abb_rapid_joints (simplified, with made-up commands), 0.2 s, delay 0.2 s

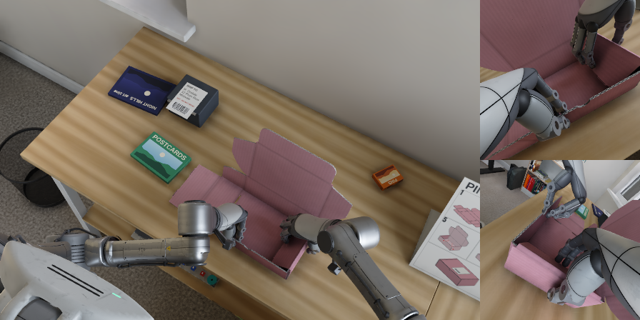R joints 49 54 -68 104 92 -45 -41, 564 -154 48, 0 4 -100, 4 100 4, 49, tips 13 19 135, 25 83 136, 7 85 136, -12 83 131. L joints 18 15 -51 117 5 -89 60, 490 -5 52, -13 -20 -97, -99 9 12, 0, tips 16 -35 133, 24 -48 133, 6 -48 131, -12 -48 130. Torso joints 754. Base. Camera 57 -236 1323, 44 24 -87, 52 -86 3
T_ROB_R: MoveAbsJ [49.2,54.3,-68.1,104.1,92.3,-45.1,-41.3], v10, fine, tool0;
T_ROB_R: g_MoveTo 49.1;
T_ROB_R: Set_thumb [13.3,18.7,134.6];
T_ROB_R: Set_index [25.0,83.1,135.6];
T_ROB_R: Set_middle [6.6,85.0,135.7];
T_ROB_R: Set_ring [-11.7,83.0,131.1];
T_ROB_L: MoveAbsJ [18.1,14.8,-50.8,117.0,4.7,-88.7,60.1], v10, fine, tool0;
T_ROB_L: g_MoveTo 0.0;
T_ROB_L: Set_thumb [16.1,-35.0,133.0];
T_ROB_L: Set_index [24.3,-47.8,133.4];
T_ROB_L: Set_middle [5.8,-48.5,131.0];
T_ROB_L: Set_ring [-11.5,-48.0,129.6];
Set_torso [754.0];
Set_base [0.0,0.0,0.0];

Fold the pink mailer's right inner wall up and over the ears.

T_ROB_R: MoveAbsJ [53.2,51.1,-74.3,103.4,82.2,-48.8,-31.0], v150, fine, tool0;
T_ROB_R: g_MoveTo 43.0;
T_ROB_R: Set_thumb [13.6,24.6,133.6];
T_ROB_R: Set_index [24.6,79.1,135.1];
T_ROB_R: Set_middle [6.6,82.9,135.2];
T_ROB_R: Set_ring [-11.2,78.5,131.0];
T_ROB_L: MoveAbsJ [17.7,14.9,-51.2,115.8,4.5,-87.5,60.1], v30, fine, tool0;
T_ROB_L: Set_thumb [21.1,-74.6,113.7];
T_ROB_L: Set_index [17.6,-27.6,121.4];
T_ROB_L: Set_middle [5.5,-43.7,128.5];
T_ROB_L: Set_ring [-11.2,-45.0,128.2];
Set_torso [754.8];
Set_base [0.0,-0.1,0.0];
